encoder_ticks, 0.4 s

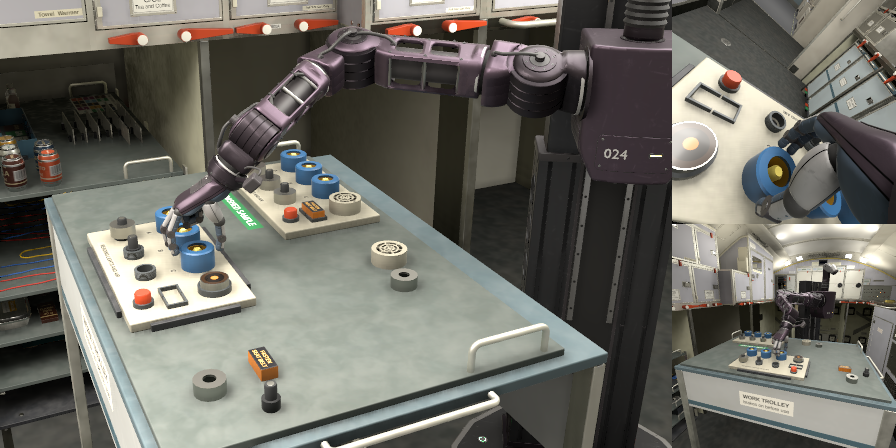R joints 58 101 -78 80 63 -54 69, 303 -685 865, -1 -1 -100, 28 -96 1, 57, tips 12 4 104, 20 73 105, 5 74 105, -8 35 47, -18 35 43. Torso joints 585. Base. Camera 1451 -290 1438, -90 -14 -41, -15 99 0
2712,3202,1160,2960,2760,1436,2829,57,12,4,104,20,73,105,5,74,105,-8,35,47,-18,35,43,585,0,0,2048

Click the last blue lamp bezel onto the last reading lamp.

2719,3213,1174,2963,2778,1429,2812,63,12,1,104,20,77,105,5,77,105,-8,34,54,-18,33,48,586,0,0,2048
